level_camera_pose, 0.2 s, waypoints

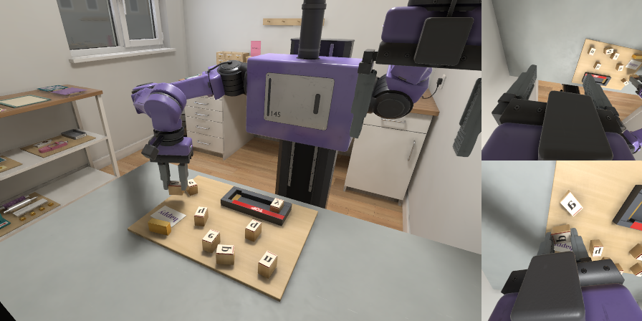R -166 371 582, 0 100 0, 100 0 -6, 35. L 188 108 279, 0 100 0, -88 0 47, 94. Camera 436, 0 46 89, 100 -1 0
R458593395500600500600500494035 L547527320500600500412500547094

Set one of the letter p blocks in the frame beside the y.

R467586394500600500594500465000
